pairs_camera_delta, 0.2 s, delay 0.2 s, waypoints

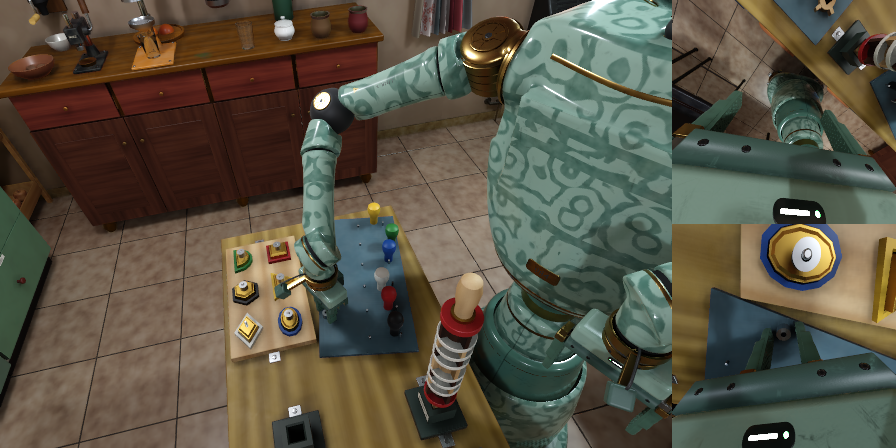R -22 197 919, 6 70 71, -61 -53 58, 31. L 358 233 574, 3 72 69, -63 -52 58, 110. Base. Camera 810, -6 -71 -70

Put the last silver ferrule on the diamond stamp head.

R: position x=+0 y=+0 z=-1 rotation rx=+0.0 ry=-0.5 rz=-0.2 grip=-31 | L: position x=+0 y=+0 z=+1 rotation rx=-0.3 ry=+0.0 rz=+0.0 | base forward=+0 left=+0 turn_left=+0.1
